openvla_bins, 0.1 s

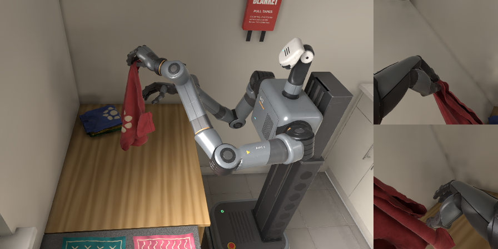R -183 -129 1413, -66 69 -30, -73 -48 48, 55, tips 17 11 124, 27 82 125, 6 83 124, -16 83 121. L -207 -252 1162, -70 16 70, 46 85 27, 0, tips 15 -37 124, 24 -49 125, 6 -49 126, -13 -48 121. Base. Camera 1156, 8 -76 -65

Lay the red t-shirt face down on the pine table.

124 131 125 128 128 128 148 128 128 128 128 128 128 128 128 128 128 128 128 128 128 128 128 128 128 0 128 128 128 128 128 128 128 128 128 128 128 128 128 128 128
